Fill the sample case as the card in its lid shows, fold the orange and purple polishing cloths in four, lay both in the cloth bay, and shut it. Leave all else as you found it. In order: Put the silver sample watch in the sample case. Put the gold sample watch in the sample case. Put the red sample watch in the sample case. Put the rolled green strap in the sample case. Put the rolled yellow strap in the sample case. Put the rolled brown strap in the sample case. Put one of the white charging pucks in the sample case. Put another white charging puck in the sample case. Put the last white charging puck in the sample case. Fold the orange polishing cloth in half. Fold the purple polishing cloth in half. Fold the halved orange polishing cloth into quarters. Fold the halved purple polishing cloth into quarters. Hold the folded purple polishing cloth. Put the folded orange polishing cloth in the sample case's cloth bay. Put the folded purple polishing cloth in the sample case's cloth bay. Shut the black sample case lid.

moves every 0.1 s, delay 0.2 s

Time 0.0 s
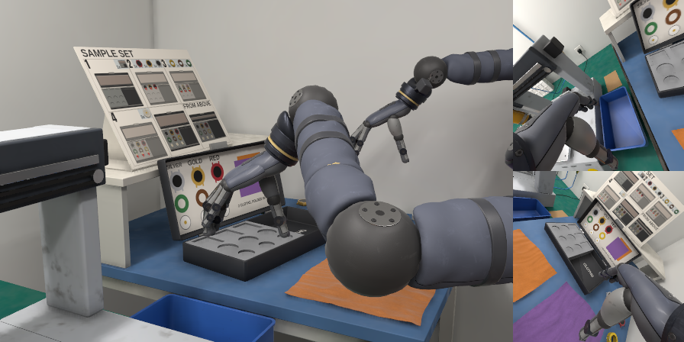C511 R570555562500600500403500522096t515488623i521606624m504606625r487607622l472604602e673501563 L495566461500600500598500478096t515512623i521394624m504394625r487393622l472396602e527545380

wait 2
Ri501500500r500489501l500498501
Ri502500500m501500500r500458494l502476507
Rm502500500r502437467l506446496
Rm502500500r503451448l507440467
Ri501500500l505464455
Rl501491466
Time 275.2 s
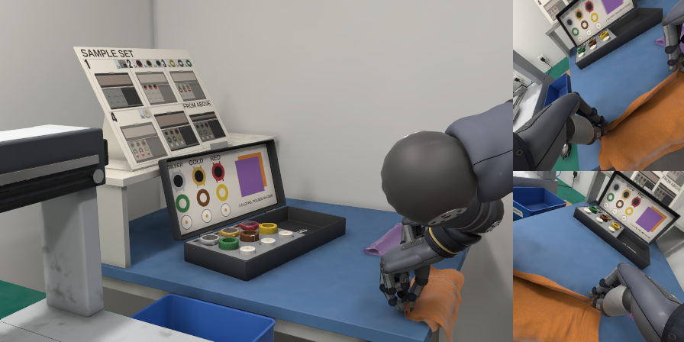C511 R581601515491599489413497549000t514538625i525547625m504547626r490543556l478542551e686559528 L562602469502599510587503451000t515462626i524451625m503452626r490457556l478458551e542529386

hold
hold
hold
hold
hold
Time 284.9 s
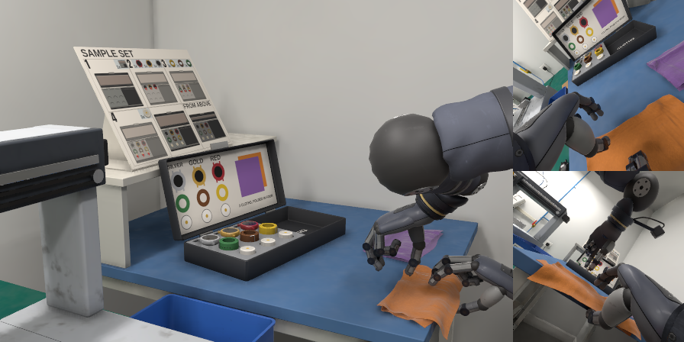C511 R586605484428558538449418527042t515519624i524576625m506577625r490540565l479539559e707580491 L563593490498600505588504452040t515481624i524426625m506427626r490460566l478461559e544527409

R503497499t500503500i500495500m500496500r500500501l500500501 L505505509
R503498499t500503500 L505504507499499500500
R502499498t500502500i500495500m500496500r500500501 L504504506499499500500
Rt500503500i500495500m500496500 L503502504
R501500499i500495500m500496500
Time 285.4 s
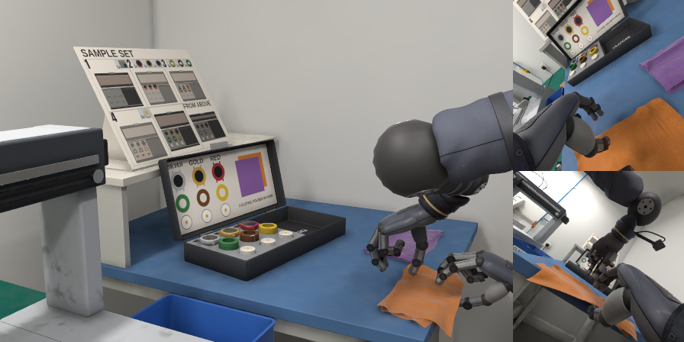C511 R588603484428558538449418527033t515523624i524570625m506572625r490540566l479539560e708580490 L566595494498600502588503453040t515481624i524426625m506427626r490460566l478461559e547529415

Rt500503500m500496500
Rt500503500m500496500
Rt500499500m499500500
Rt500504499i500496499m500498499r500500499l500500499
Rt500502500i500499500m500499500r500501500
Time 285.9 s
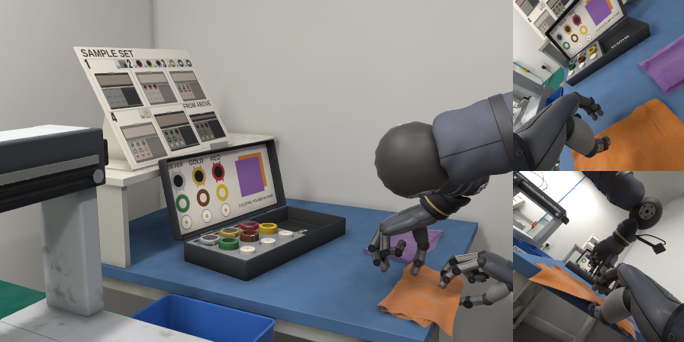C511 R588603483428558538449418527023t515527624i524565625m506566625r490540566l479539560e709580490 L566596495498600501589503454040t515481624i524426625m506427626r490460566l478461559e547530416

Rt500504500i500498500m500498500r500500499
Rt501509498i499496499m500495499r500500497l501501498
Rt500502500i500497500m500497500r500500501l501500500
Rt499501501i500497501m500497501r500500501l500500501
Rt499499502i500498501m500497501
Rt500502501i500495500m500496501
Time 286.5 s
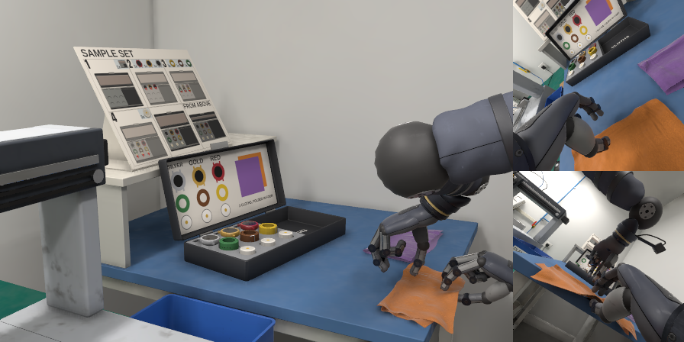C511 R588603483428558538449418527012t516533623i523560625m506561624r490540565l479539559e709580490 L566596495498600501589503454040t515481624i524426625m506427626r490460566l478461559e547530416

Rt500505500i500494500m500495500
Rt500506500i500494500m500495500
Rt500505500i500494500m500494500
Rt500505500i500494499m500495500
Rt500506499i500494498m500494499
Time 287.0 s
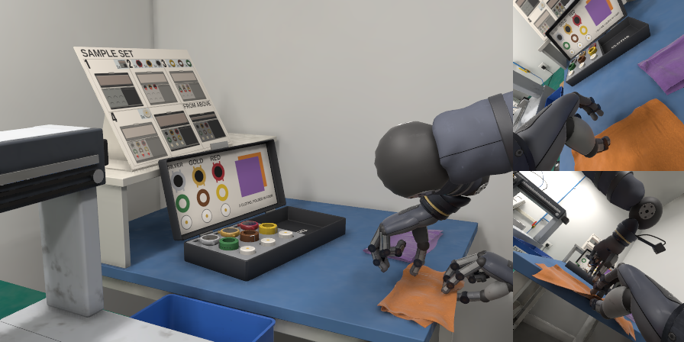C511 R588603483428558538449418527001t515538625i524553626m506554626r490540566l478539560e709580490 L566596495498600501589503454040t515481624i524426625m506427626r490460566l478461559e547530416

Rt500508499m500494499
Rt501509497i498495498m500496497
Rt502516495i497493498m499493496r500501498l501500498
Rt502522491i496489496m498490494r500500497
Rr500500497l501500497
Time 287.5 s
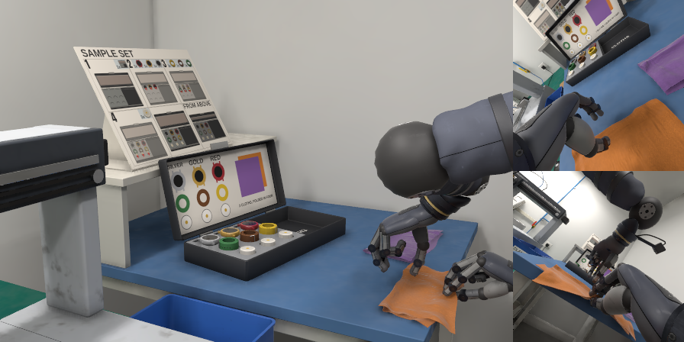C511 R588603483428558538449418527000t514538625i525551626m507552626r490540566l478539560e709580490 L566596495498600501589503454040t515481624i524426625m506427626r490460566l478461559e547530416

Rr500500497
Rt504521492r500500497l501500497
Rm501490495r500500497
Rr500500497l500500498
Rr500501497l500500498
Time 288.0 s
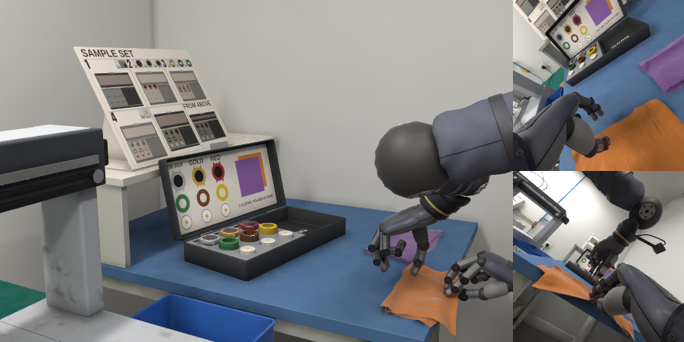C511 R588603483428558538449418527000t513539625i524548625m505552626r490540561l479539555e709580490 L566596495498600501589503454040t515481624i524426625m506427626r490460566l478461559e547530416

Rl500501498
Rr500501498
Rl500501499 L501502499
Rr499501499l500501499 L503504498499500499500
L504506497
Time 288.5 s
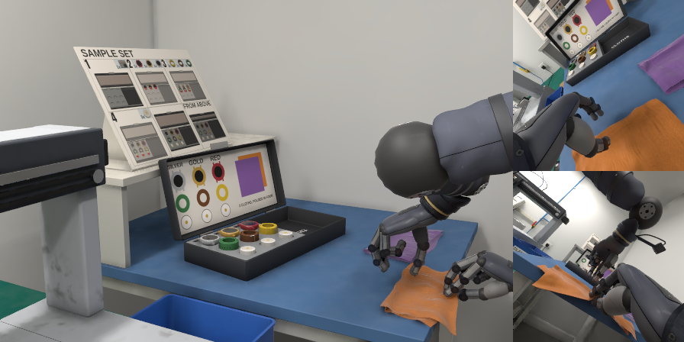C511 R588603483428558538449418527000t514539625i525548625m507552626r490541557l479540552e709580490 L566596495498600501589503454040t515481624i524426625m506427626r490460566l478461559e547530416

Rr500501499l500501499 L504507498500500499500
Rr500501499 L504509498500500498500e501501502
Rr500501499 L504509498499500498500e501501502
L503508499
L502508499
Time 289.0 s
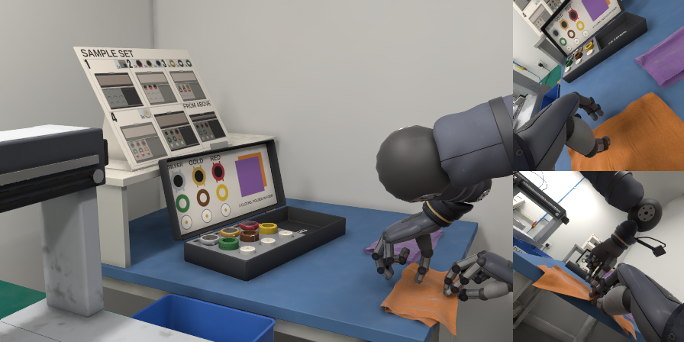C511 R588603483428558538449418527000t514539625i525548625m507552626r490542556l478542551e709580490 L568600493501600500589500454040t515481624i524426625m506427626r490460566l478461559e547531416

L501508499
L500506499
L500504500
hold
hold
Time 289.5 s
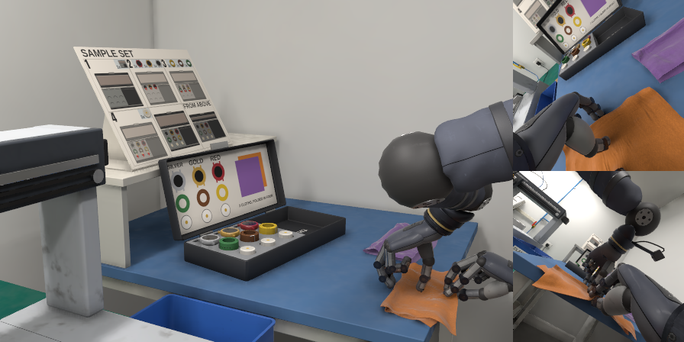C511 R588603483428558538449418527000t514539625i525548625m507552626r490543556l478542551e709580490 L569603493501600500589499454040t515481624i524426625m506427626r490460566l478461559e548533416

hold
Lt500495500i500505500m500505500
hold
Lt500495500i500505500m500505500
Lt500496500i500505500m500505500
Lt500496500i500505500m500505500
Lt500496500i500506500m500505500
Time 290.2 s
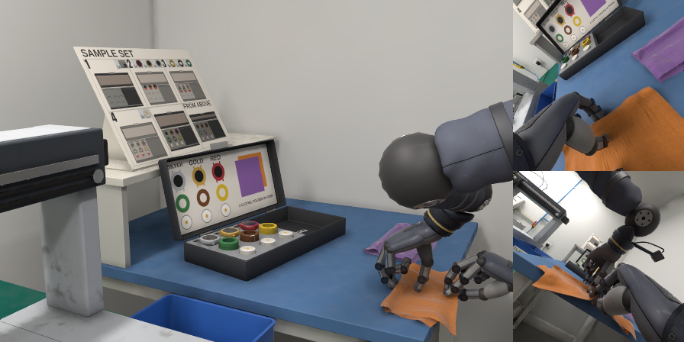C511 R588603483428558538449418527000t514539625i525548625m507552626r490543556l478542551e709580490 L569604493501600500589499454029t515475624i524432625m506432626r490460566l478461559e548533416

Lt500496500i500506500m500506500
Lt500496500i500506500m500506500
Lt500495500i500506500m500506500
Lt500495500i500506500m500506500
Lt500494500i500506500m500506500
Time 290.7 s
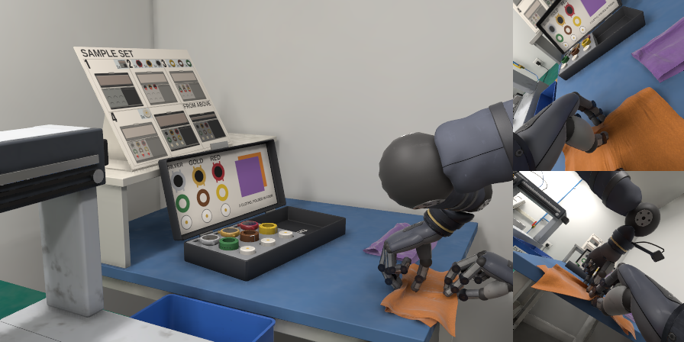C511 R588603484428558538449418527000t514539625i525548625m507552626r490543556l478542551e709580490 L569604493501600500589499454015t515471625i524441626m506441626r490460566l478461559e548533416

Lt500493499i500506499m500506499
Lt500491499i500507499m500506499
L499500500t500496499m500505500
Lt501494499i499502500m501500500
Lt501488497i498503499m500503498r500500499
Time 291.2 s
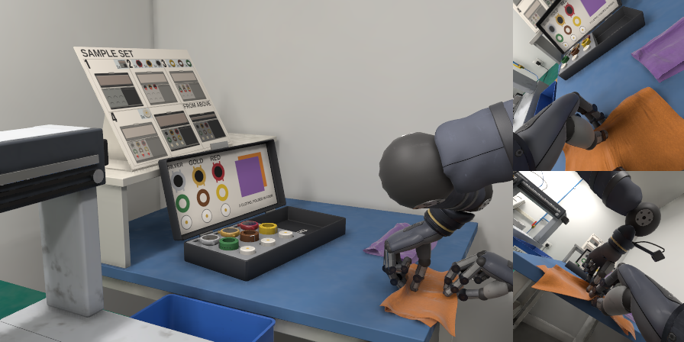C511 R588603484428558538449418527000t514539625i525548625m507552626r490543556l478542551e708580490 L569603493501600500589499453003t514468626i525450626m506450625r490460566l478461559e548533416

Lt502482494i498506497m499506496r500500497l501500497
Lt502478493i498508497m499508496
Lr500500497
Lr500500497l501500498
Lt502478493i497509497m498509496l501500498
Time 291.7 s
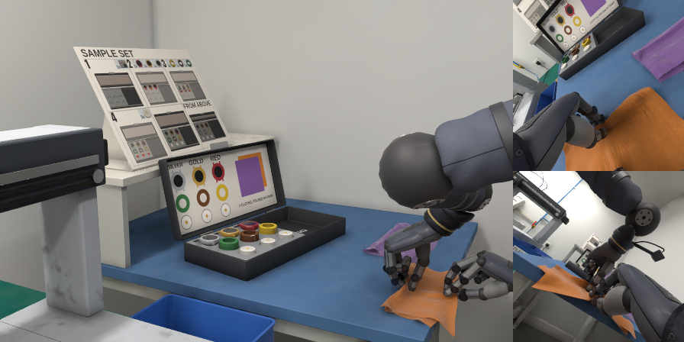C511 R588603484428558538449418527000t514539625i525548625m507552626r490543556l478542551e708580490 L569603493501600500589499454000t515465625i524451625m507451625r490460563l479461557e548533416

Lt502478492r500500497l500500498
Ll500500498
Lr500499497l500500498
R500497500 L499498500l500499498
R500491500 L499492500499500498500m500509495r500499498
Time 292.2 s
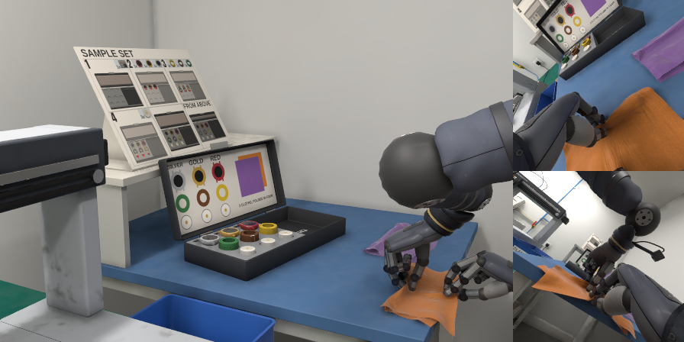C511 R588603484428558538449418527000t514539625i525548625m507552626r490543556l478542551e708580490 L569603493501600500589499454000t514465625i525451625m505451626r490460559l479461554e548533416

R500485500 L498486501498500497500l500499499
R499482500 L498481502498500496500r500499499l500499499
R499480501 L498480502498500496500
R499479502501500501500 L498478503498500496500r499499499l500499499
R500477503501500502500 L498477504498500496500r499499499e495485502
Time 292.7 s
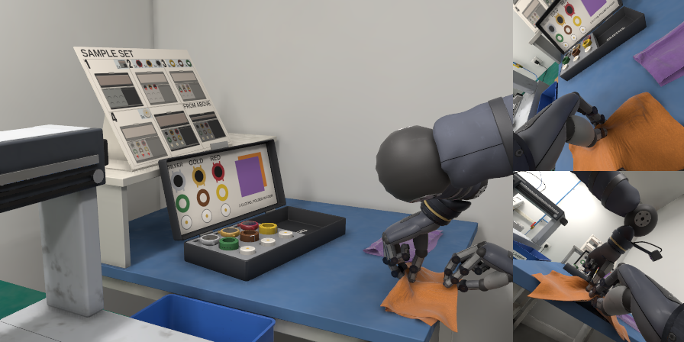C511 R588597484428558538449418527000t514539625i525548625m507552626r490543556l478542551e709580490 L569597493506600497588494454000t515465625i525451625m508452626r490458557l478459551e547529415

R500476505501500502500 L498476505498500496500
R500476506501500502500e500498508 L499476506498500496500
R501476506 L500476507498500496500r500499500
R501477505500500501500 L501477507498500497500
R502478506500500501500 L501478507499500498500
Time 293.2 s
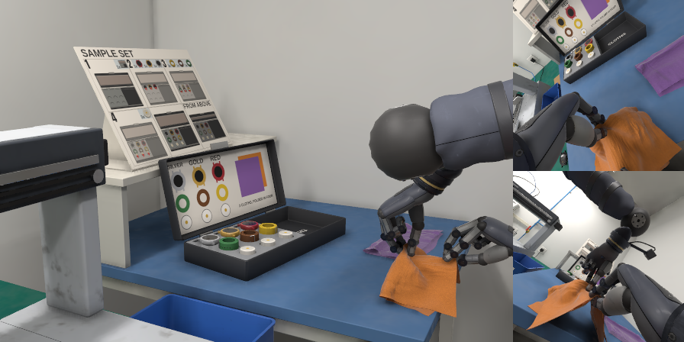C511 R587585486426555539451416525000t514539625i525548625m507552626r490543556l478542551e710579493 L568585496513599494588486454000t515465625i525451625m508451626r490457556l478458551e545522417

R503479507501500501500 L502479507499500498500
R503480507501500501500 L502481507499500498500
R503482506 L502483507499500498500
R503485505500500501500 L503485506499500498500
R502489504 L502489504e500491505
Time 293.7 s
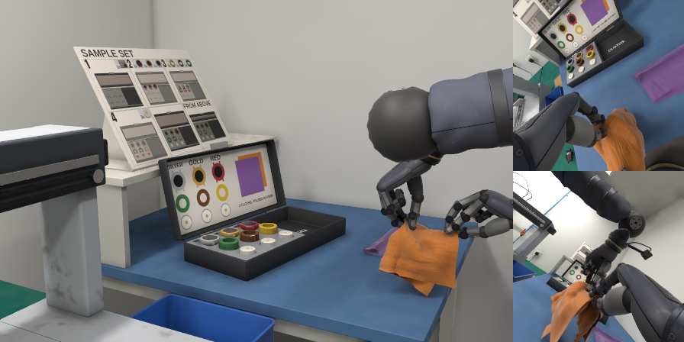C511 R589574489425554539452416525000t514539625i525548625m507552626r490543556l478542551e711579496 L569574499517598491587481455000t515465625i525451625m508451626r490457556l478458551e545518420

L501495502
R501499501 L500499500
hold
hold
hold
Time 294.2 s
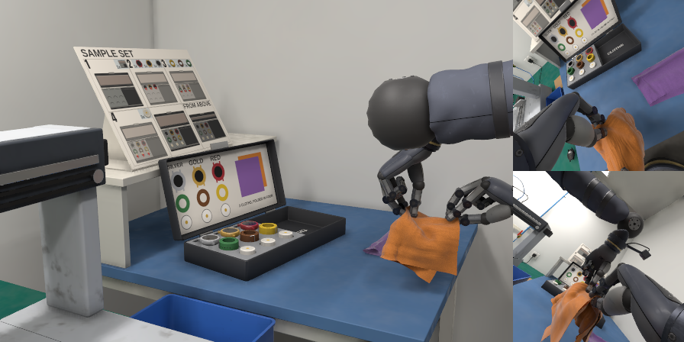C511 R589570491425553539453415525000t514539625i525548625m507552626r490543556l478542551e711578496 L570570501518598491587479455000t515465625i525451625m508451626r490457556l478458551e545516422

hold
hold
hold
hold
hold
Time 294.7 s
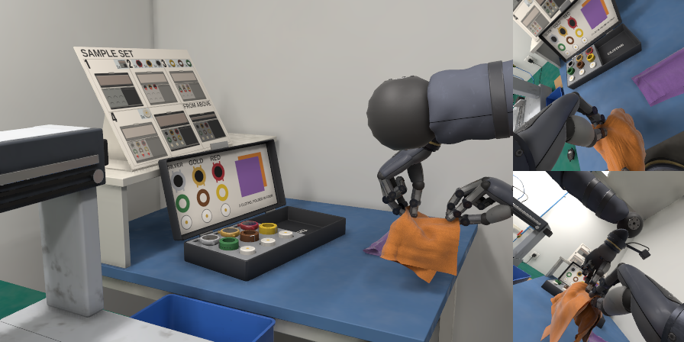C511 R589570491425553539453415525000t514539625i525548625m507552626r490543556l478542551e711578496 L570570501518598491587479455000t515465625i525451625m508451626r490457556l478458551e545516422

hold
hold
hold
hold
hold
R501500501502500499500 L501500501501500499500
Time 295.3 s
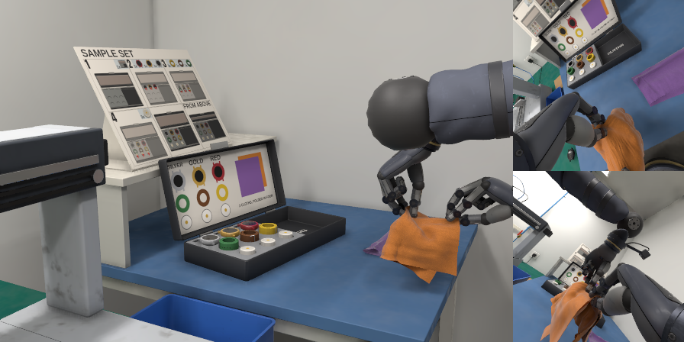C511 R589570491425553539453415525000t514539625i525548625m507552626r490543556l478542551e711578496 L570570501518598491587479455000t515465625i525451625m508451626r490457556l478458551e545516422

R503500502504500499500 L503500502502500499500
R504500503504500499500 L503500503503500499500
R504501503504500498500 L503500503504500498500
R504501502505500498500e502497508 L503500502504500498500
R504501501506500498500e502497508 L503501501504500498500
R503501501506500498500e503497505 L503501501504500498500
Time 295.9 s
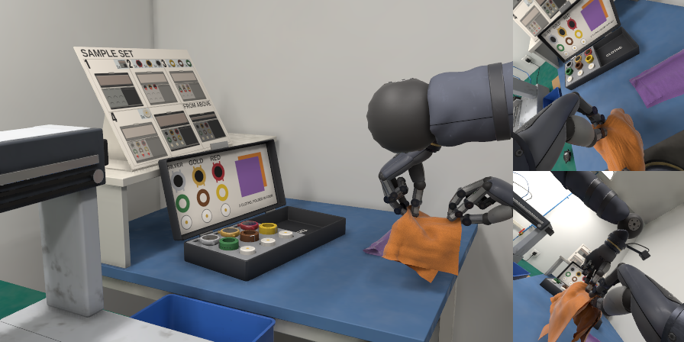C511 R591570492426552543451415519000t514539625i525548625m507552626r490543556l478542551e713577499 L571570502521598495586479454000t515465625i525451625m508451626r490457556l478458551e545517420

R503501501506499498500 L503501501504500498500
R503502501506500497500 L502501501504500498500
R503502500506500497500 L502502500505500497500
R502502499507500497500 L502502500505500497500
R502503499507500498500 L501502500505500498500
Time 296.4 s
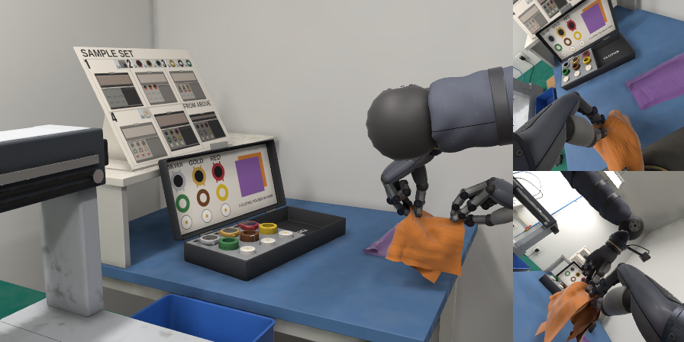C511 R593571493429551548447416509000t513539625i525548625m507552626r490543556l478542551e714576501 L573571503525597503585479452000t515465625i525451625m508451626r490457556l478458551e544519417

R501503500507500498500 L501502500505500498500
R501503499507500497500 L501502499505500497500
R500503498507500496500 L501503499505500497500
R498504496507500496500 L500503498506500497500
R497504493507500496500 L499503497506500497500
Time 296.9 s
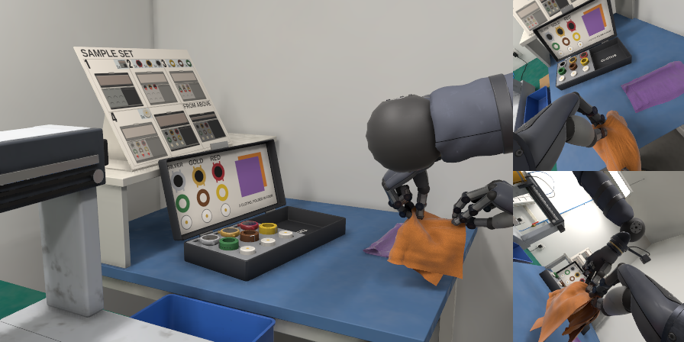C511 R593572493431547555443418499000t513539625i525548625m507552626r490543556l478542551e714576501 L574572503530595511584480450000t515465625i525451625m508451626r490457556l478458551e543522412

R497505491508500496500 L498504495506500497500
R497505489508500496500 L498504493506500497500
R496506488508499496500 L496505491506500497500
R495507487508499496500 L495506489506500497500
R495507487508500496500 L495507488506500497500
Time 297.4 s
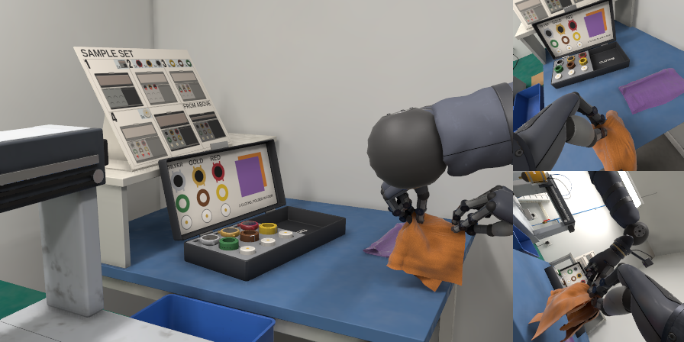C511 R592575489434544561437424487000t513539625i525548625m507552626r490543556l478542551e711577499 L573574501535591521583481448000t515465625i525451625m508451626r490457556l478458551e542525403

R495506487507500496500 L495507487506500497500
R495507487507500496500 L494507486506500497500
R495507487508500496500 L494507486506500497500
R495509487508500496500e490503494 L494507487505500497500
R494509486508500496500e489503494 L494508487505500497500
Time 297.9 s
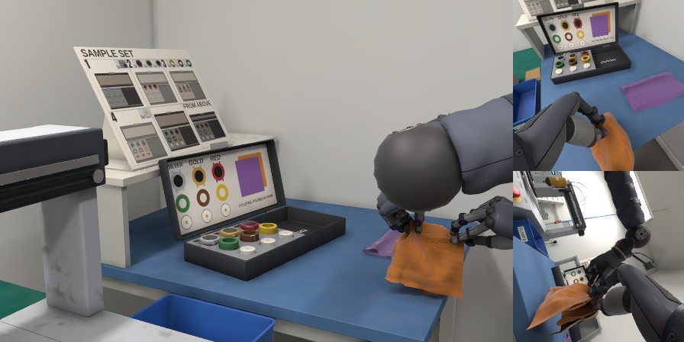C511 R589578483437540567431431477000t513539625i525548625m507552626r490543556l478542551e707579495 L570577495540586531582482446000t515465625i525451625m508451626r490457556l478458551e542528389

R493509486508500496500 L494509487506500497500
R493509486508500496500 L493509486506500497500e503500475
R493509485508500496500 L492510484505500497500e503497476
R493510485508500496500 L492510484505500497500
R494509487507500496500 L493510486505500498500
